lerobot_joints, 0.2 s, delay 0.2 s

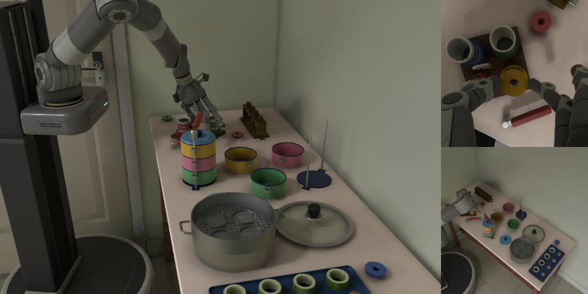R joints 38 51 73 133 106 -45 -28, 480 220 91, 24 24 -94, 69 -72 0, 46, tips 0 -37 176, 30 100 174, 0 33 178, -30 94 176. Torso joints 732. Base. Camera 700 -1322 707, -8 90 -43, 100 9 -1
{"j1.pos": 38.2, "j2.pos": 50.8, "j3.pos": 72.9, "j4.pos": 132.7, "j5.pos": 105.7, "j6.pos": -45.2, "j7.pos": -28.1, "grip.pos": 30, "thumb_x.pos": 0.0, "thumb_y.pos": -36.6, "thumb_z.pos": 175.7, "index_x.pos": 30.3, "index_y.pos": 100.2, "index_z.pos": 174.4, "middle_x.pos": 0.0, "middle_y.pos": 33.0, "middle_z.pos": 177.8, "ring_x.pos": -30.3, "ring_y.pos": 94.0, "ring_z.pos": 175.9, "t1.pos": 732.2, "forward.pos": 0.0, "left.pos": 0.0, "turn_left.pos": 0.0}

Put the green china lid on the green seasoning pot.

{"j1.pos": 39.7, "j2.pos": 49.5, "j3.pos": 75.4, "j4.pos": 132.6, "j5.pos": 109.5, "j6.pos": -45.7, "j7.pos": -30.9, "grip.pos": 48, "thumb_x.pos": 0.0, "thumb_y.pos": -49.4, "thumb_z.pos": 175.7, "index_x.pos": 30.3, "index_y.pos": 116.0, "index_z.pos": 164.0, "middle_x.pos": 0.0, "middle_y.pos": 46.8, "middle_z.pos": 177.8, "ring_x.pos": -30.3, "ring_y.pos": 113.0, "ring_z.pos": 165.9, "t1.pos": 732.3, "forward.pos": 0.0, "left.pos": 0.0, "turn_left.pos": 0.0}
